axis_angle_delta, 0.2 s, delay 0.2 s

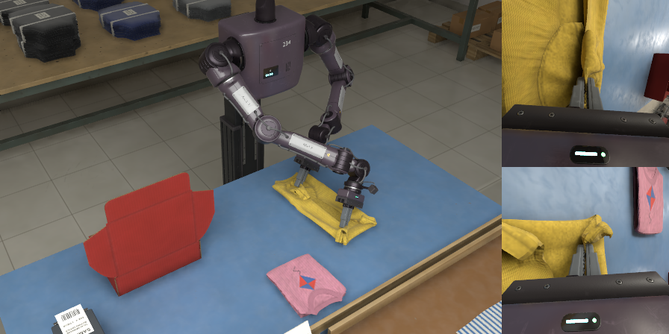R 581 -26 28, 37 -57 -73, 0 -79 61, 2. L 318 -23 39, 26 -65 -72, 0 -74 67, 4. Base. Camera 1588 -1091 1350, -67 45 -60, 56 83 -1

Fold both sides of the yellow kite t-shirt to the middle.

right position: -0.1 0.0 0.1; rotation: -0.99 -0.05 0.13 0.1; gripper: 0.0
left position: 0.0 -0.1 0.0; rotation: -0.98 -0.15 0.12 0.1; gripper: 0.2
